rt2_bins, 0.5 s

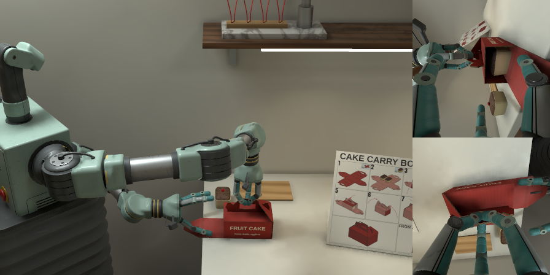R 600 -294 116, 0 0 -100, -20 98 0, 0, tips 0 -5 146, 6 4 146, -11 7 145. L 506 -209 80, 81 -59 -4, -32 -37 -87, 142, tips 0 79 148, 71 -41 147, -71 -41 146. Base. Camera -366 -1282 1102, 55 68 -48, 78 -63 0

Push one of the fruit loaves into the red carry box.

0 128 128 128 128 128 128 255 128 128 128 128 128 128 128 128 128 134 122 144 175 62 93 1 128 129 128 128 128 128 128 128 128 128 128 128
